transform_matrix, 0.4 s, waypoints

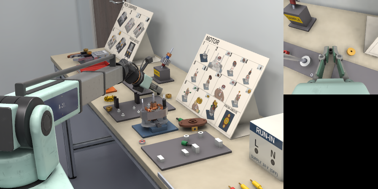R 742 760 18, 76 27 -59, 34 -94 0, 11. Base. Camera -27 -997 729, 34 87 -36, 92 -39 -6
matrix: 0.558 0.338 0.757 0.742 0.205 -0.941 0.269 0.760 0.804 0.005 -0.595 0.018; gripper: 0.011
base: 0.000 0.000 0.000

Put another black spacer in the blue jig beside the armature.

matrix: 0.559 0.338 0.757 0.741 0.205 -0.941 0.269 0.759 0.804 0.005 -0.595 0.030; gripper: 0.000
